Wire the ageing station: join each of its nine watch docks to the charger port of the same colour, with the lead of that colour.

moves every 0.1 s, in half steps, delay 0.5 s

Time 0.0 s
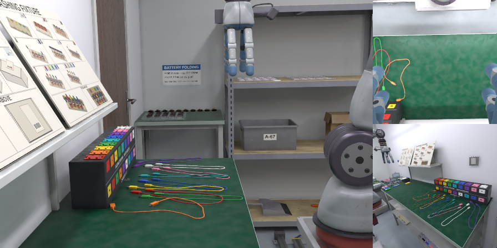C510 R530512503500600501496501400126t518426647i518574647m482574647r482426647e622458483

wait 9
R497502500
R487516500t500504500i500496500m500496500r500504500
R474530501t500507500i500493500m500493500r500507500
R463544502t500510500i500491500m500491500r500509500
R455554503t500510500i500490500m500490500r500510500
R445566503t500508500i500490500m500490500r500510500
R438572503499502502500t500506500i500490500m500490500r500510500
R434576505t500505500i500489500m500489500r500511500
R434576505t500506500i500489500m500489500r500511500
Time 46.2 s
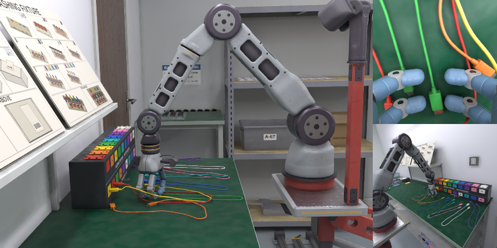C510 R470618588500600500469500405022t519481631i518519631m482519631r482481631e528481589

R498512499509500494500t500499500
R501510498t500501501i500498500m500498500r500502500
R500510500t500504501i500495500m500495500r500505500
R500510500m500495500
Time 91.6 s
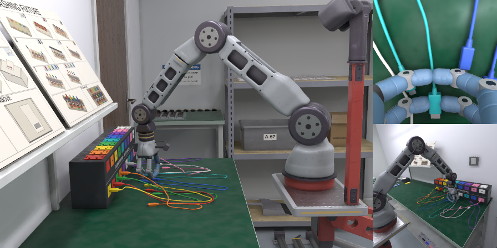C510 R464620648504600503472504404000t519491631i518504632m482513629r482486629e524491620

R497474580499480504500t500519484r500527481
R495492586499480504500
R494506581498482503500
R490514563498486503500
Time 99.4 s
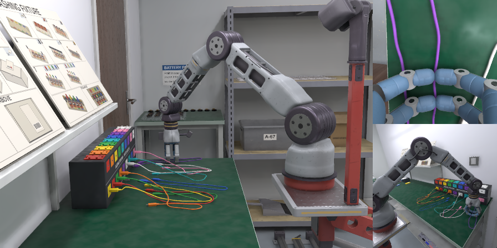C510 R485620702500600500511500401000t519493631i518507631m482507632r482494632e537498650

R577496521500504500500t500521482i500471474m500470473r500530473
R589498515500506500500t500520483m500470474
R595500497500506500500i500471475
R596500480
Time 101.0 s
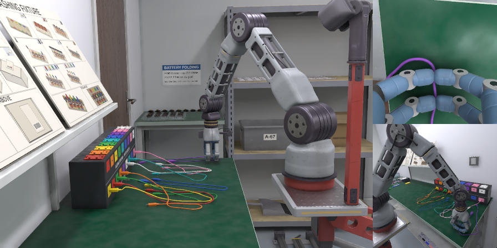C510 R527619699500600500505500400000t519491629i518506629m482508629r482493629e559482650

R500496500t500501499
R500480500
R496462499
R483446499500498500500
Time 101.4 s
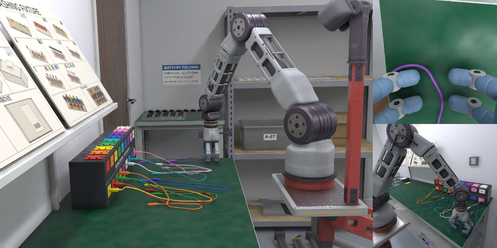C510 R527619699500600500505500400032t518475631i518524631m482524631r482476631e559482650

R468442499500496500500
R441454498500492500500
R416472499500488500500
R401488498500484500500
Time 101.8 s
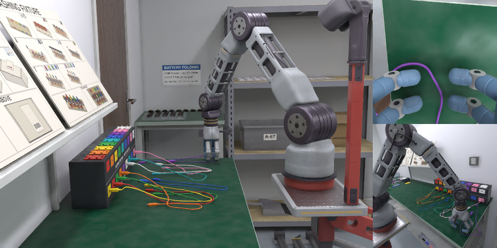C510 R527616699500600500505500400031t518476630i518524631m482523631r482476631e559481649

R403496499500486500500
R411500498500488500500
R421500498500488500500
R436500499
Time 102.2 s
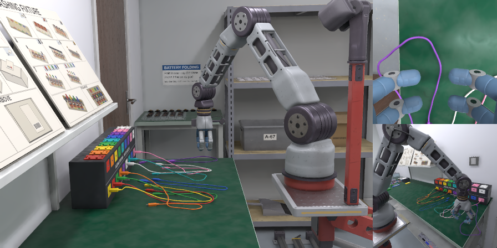C510 R517605699500600500510500400031t518476630i518524631m482523631r482476631e559478644

R453502499499496502500
R474500501
hold
hold
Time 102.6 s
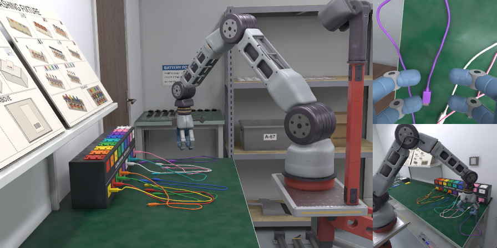C510 R497604699501600500520500402031t518476630i518524631m482523631r482476631e549483644

R500500500
R502502501t500501500i500498500m500498500r500502500
R505514506500508500500i500497499m500497499r500503499
R509530512500518500500t500504498i500492497m500493497r500507497
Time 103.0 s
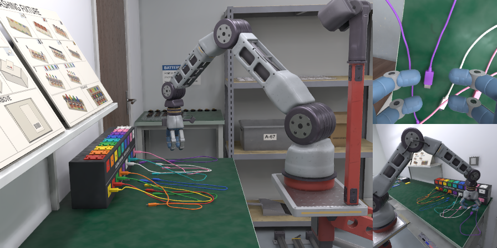C510 R489604699500600500523499403031t518476630i518524631m482523631r482476631e543488644

R510542510500524500500t500500499i500499500m500499500r500501500
R507546508500524500500t500500501m500502501
R502544504500516500500
R502536501t500500501
R501530498502500497500i500501500
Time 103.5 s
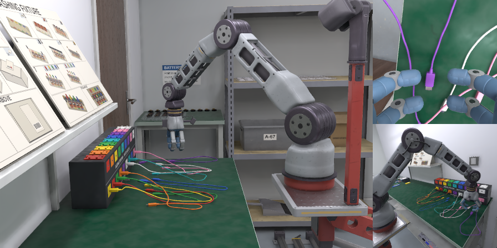C510 R489606700500600500518500402028t518477630i518522630m482521630r482478630e543488645

R500524500502500494500t500502500i500498500m500499500r500501500
R497516500t500506500i500495500m500495500r500505500
R500508500
R500506500t500504500i500495500m500495500r500505500
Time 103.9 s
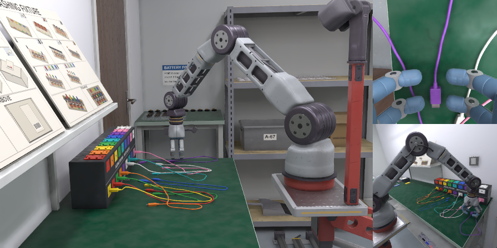C510 R490616701500600500505500400027t518478631i518521631m482521630r482479630e541493649

R500506500t500502500i500495500m500496501r500505501
Rt500502500i500495500m500496501
Rt500503500i500495500m500496501r500504501
Rt500503500i500495500m500495500r500505500
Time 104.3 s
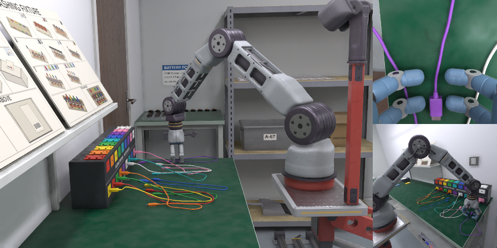C510 R491620701503600500504500400020t518482631i518518631m482519630r482481630e539496650

R501508498t500504500i500495500m500499500r500502500
Rt500504500i500495500r500500499
Rt500504500i500495500r500499500
Rt500504500i500495500
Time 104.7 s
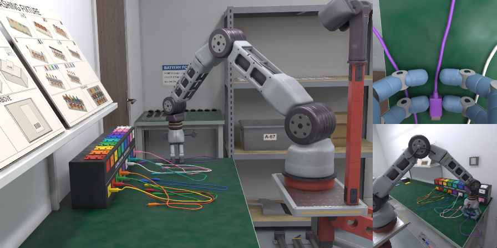C510 R490620702502600501504500400011t518485631i518513631m482516630r482485630e539496650

Rt500504500i500495500m500501501
Rt500504500i500495500
Ri500494500
Rt500503497i500494496m500495498r500505498
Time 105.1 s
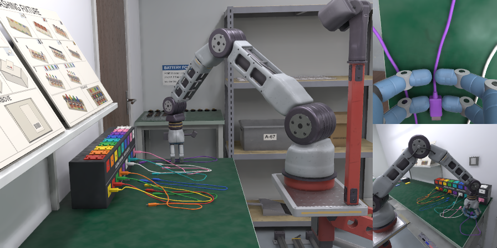C510 R490620702502600501504500400001t518490631i518507631m482515630r482485630e539496650

Rt500510492i500483488m500484491r500516491
Rt500517487i500475479m500475483r500525483
Rt500519486i500473477m500474481r500526481
Rt500518486
Rm500474482
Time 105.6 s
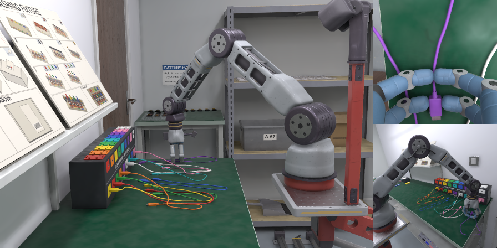C510 R490620702503600501504500400000t518492632i518506632m482516631r482485631e539496650

hold
hold
hold
hold
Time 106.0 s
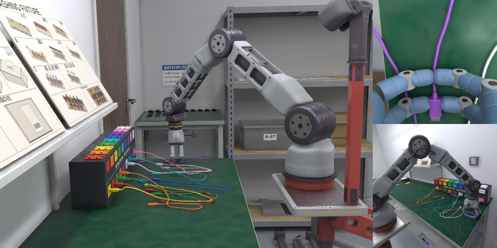C510 R490620701503600501504500400000t518493630i518505630m482513629r482486629e539496650

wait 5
R500488497
R499470494
R492456481
R483456462
R473466439
R467478422499502502500
R462486411499504502500
R462488408499506502500
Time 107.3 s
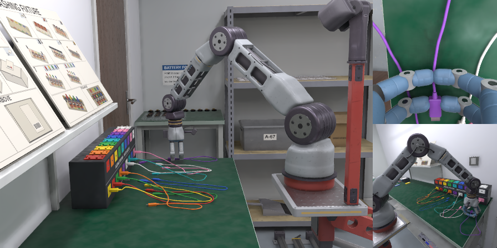C510 R490616701503600500504500400000t518493630i518505630m482513629r482486629e540494649

R460490407
R460490407499504502500
R460490407499504502500
R462490408499504502500
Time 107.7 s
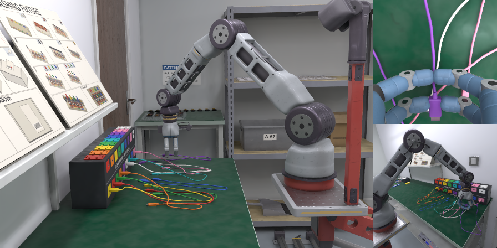C510 R484610687502600500503500400000t518493630i518505630m482513630r482486629e539488640

R461490410499504502500
R463492414499504502500
R466500426
R468508443500502500500
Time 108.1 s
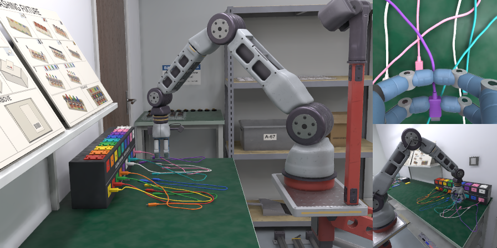C510 R475607667501600500500500400000t518493630i518505630m482513630r482486629e536484630

R471518465
R476524482
R486516495499500502500
hold
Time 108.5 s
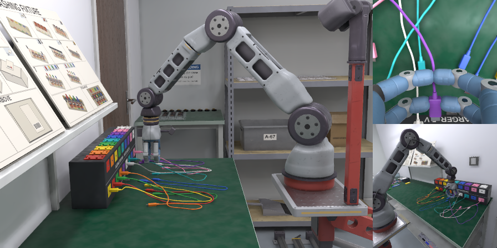C510 R467605648500600500497500400000t518493630i518505630m482513630r482486629e533482619

hold
hold
hold
hold
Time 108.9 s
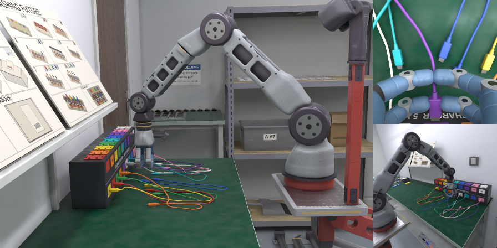C510 R461609641500600500497500400000t518493630i518505630m482513630r482486629e528485616

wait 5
R486498499
R472496501
R469498501
R474502501
R480508500
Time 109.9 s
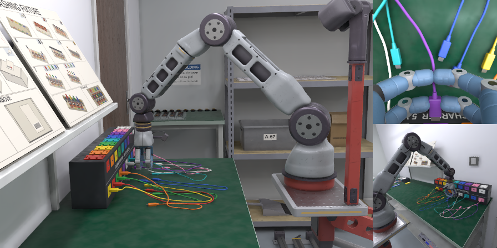C510 R461609641500600500497500400000t518493630i518505631m482513630r482486629e528485616

R482508501502502501500
R484504501
R487498500500500500500
R486496502
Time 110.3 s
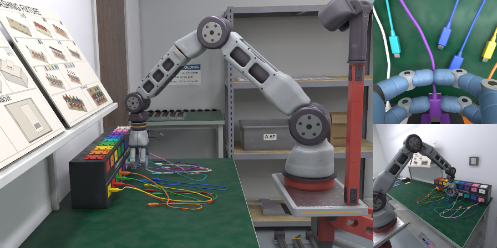C510 R456609642500600500497500400000t518493630i518505631m482513630r482486629e526487616

R482498501
R480498500t500518486
R477496500
Rr500526482
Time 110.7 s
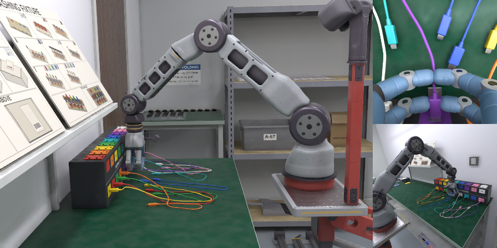C510 R452610642500600501496501400000t518493630i518505631m482513630r482486629e523490616

hold
R487496500
hold
Ri500472476
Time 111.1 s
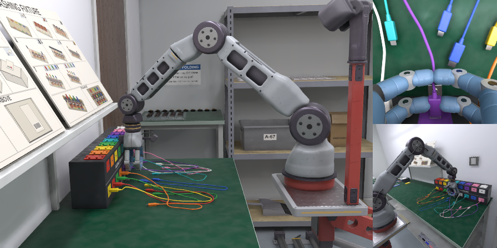C510 R451610642500600500496500400000t518493630i518505631m482512629r482487629e522491616

Ri500473477r500526483
R494496501t500511491i500482485m500483489r500518489
R500496500t500496497i500502496m500498498r500503498
Rt500485501i500517499m500510501r500491501
Rt500484502i500520500m500512501r500489501
Rm500511501r500489501
Rt500496500i500507501m500505501r500495501
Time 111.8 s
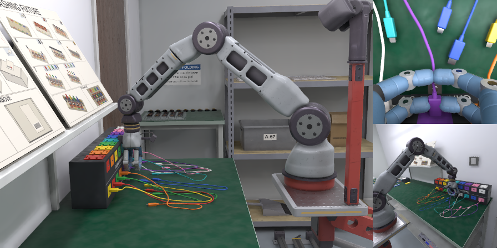C510 R450610642500600500496500400000t518492631i518505631m482512629r482487629e522492616

Rt500500499m500501500r500499500
R503498500m500499500r500501500
R508488499
R515476496500502500500r500501500
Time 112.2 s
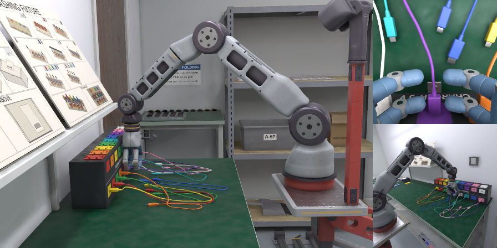C510 R450610642500600500496500400026t518478631i518520630m482521630r482478630e522491616

R527472488500514500500
R535478477500528500500
R540486470500534500500
R540494467498534499500
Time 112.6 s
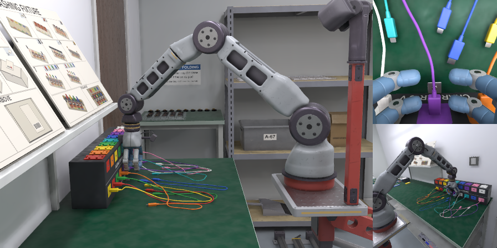C510 R451609642500600500496500400032t518476631i518524630m482524630r482476630e522491616

R537500468498530499500
R533504470498524499500
R521504483500514500500
hold
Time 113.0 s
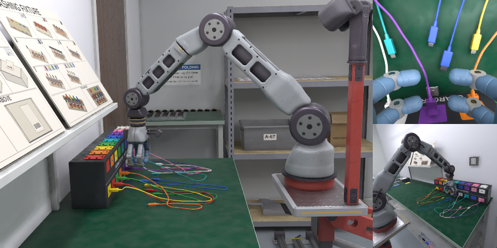C510 R457604638499600501483501402032t518476631i518524630m482524630r482476630e527485614

R500500500
hold
hold
hold
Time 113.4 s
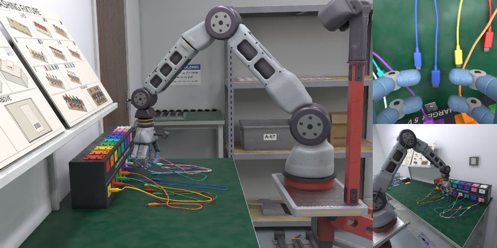C510 R464604631500600500463500407032t518476631i518524630m482524630r482476630e532480610

R505516496500506500500t500503500i500497500m500497500r500503500
R509532492500512500500t500502499i500497499m500497499r500503499
R508544493500514500500t500506497i500489496m500490496r500511496
R504546495500514500500t500501500i500498500m500499500r500501500
R502542497500510500500t500502500i500496499m500495499r500505499
R501536498498504499500t500498501i500503502m500504502r500496502
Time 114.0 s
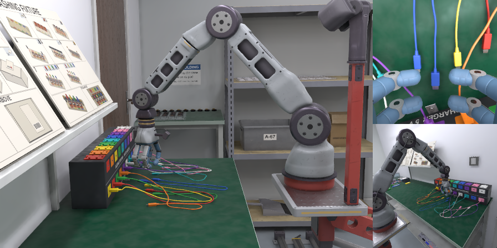C510 R464605631500600500462500408031t518477631i518524630m482523630r482476630e533480610

R500528500496500495500t500499501m500504502
R499524502494500491500
R500516500m500503502
R500512500500500497500t500502501i500499501m500499501r500501501
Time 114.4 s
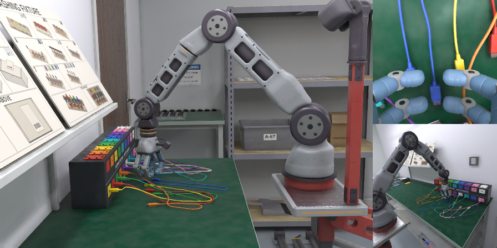C510 R466614630500600500453500412021t518481629i518518629m482518629r482482629e529483610

R500512500t500505501i500496501m500495500r500505500
R502512501m500494499r500505500
Ri500497501m500494499r500505500
R501512498t500501502i500496501m500495500r500505500
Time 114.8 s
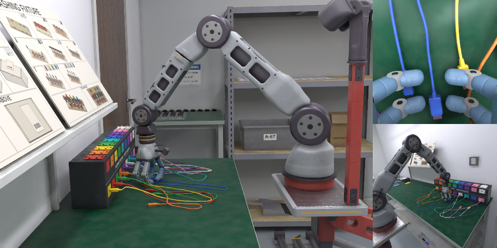C510 R466619630504600497452500412023t518481629i518519630m482521630r482480630e525487612

R501512498t500501502i500496501m500495500r500505500
Rt500502502i500496501m500501500r500500499
Rt500503501i500496501m500501500r500500499
Rt500503501i500496501
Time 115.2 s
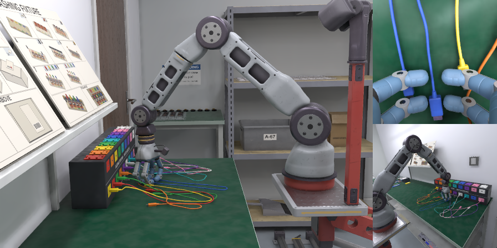C510 R466619630505600497452500412013t518486629i518515630m482517631r482484631e524488612

Rt500504501i500496500
Rt500504500i500495500
Rt500504500i500495500
Rt500504500
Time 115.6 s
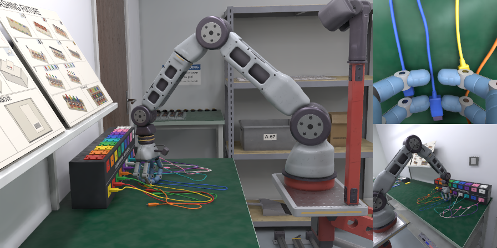C510 R466619630505600498452500412007t518488630i518511630m482516631r482485631e524488612

Ri500496500
Rt500504500i500495500
Rt500504500
Rt500505499
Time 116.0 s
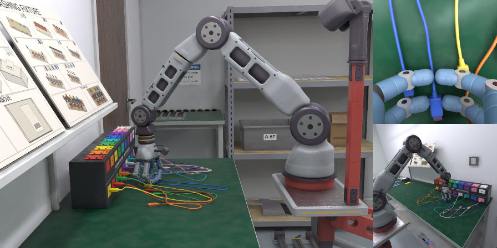C510 R466619630505600497452500412000t518492630i518508630m482516631r482485631e524488612

Rt500505499i500494499
hold
Rt500503498i500496498m500499499
Rt500508493i500487491m500488494r500511494
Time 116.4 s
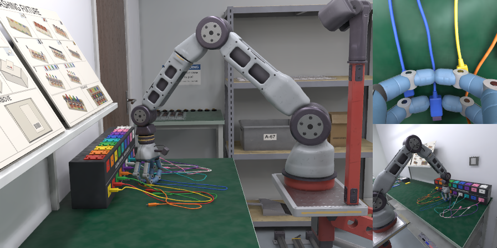C510 R466619630505600497452499412000t518494632i518506631m482516631r482485631e524488612

R503510500t500515488i500478483m500478487r500521487
R503496500t500519484i500472476m500473481r500526481
R503476500
R500450500
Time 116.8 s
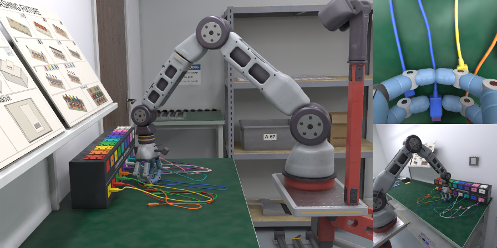C510 R466619630505600497452499412000t518495632i518507632m482516631r482485630e524488613

R500436507502498501500
R497440533502490501500
R497456563500482500500
R497476586499478502500
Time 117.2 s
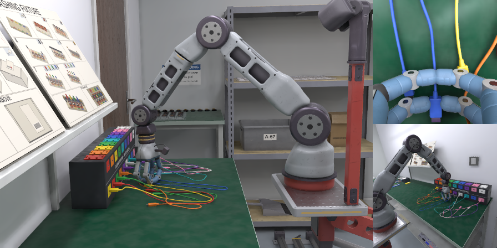C510 R466618630505600497452500412000t519497630i518506630m482514630r482487629e525487612

R498492599500476503500t500516487i500475480m500476484r500524484
R500500603502476504500t500512490i500480485m500481488r500519488
R498502602502478504500t500507493i500486490m500486492r500514493
R498500602500478503500t500503496i500492495m500492496r500508497
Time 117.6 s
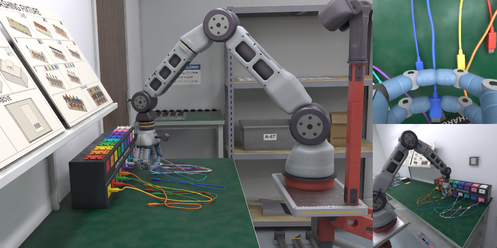C510 R466606635504600498456500410000t519497630i518506630m482514630r482487629e530482612

R498502602502476501500t500499499i500499499m500498499r500502500
R499500600502476504500t500499499
R499500594502480504500i500500499
R494506584502486501500
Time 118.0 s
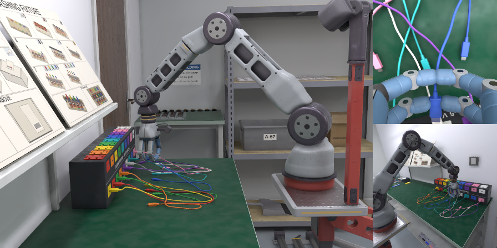C510 R466604655502600498473499404000t519497630i518506630m482514630r482487629e532484621

R490514566502490501500i500499499
R485522539
R484526518
R488520506i500498499
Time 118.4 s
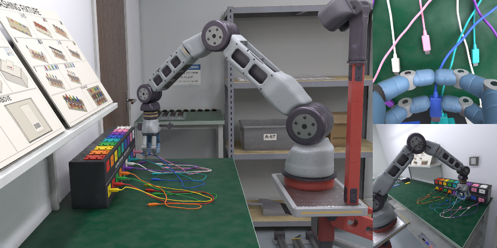C510 R466604677500600499489499401000t519493630i518507630m482515630r482486631e531490632

R496506502500500500500t500502499
hold
Rt500502500
hold
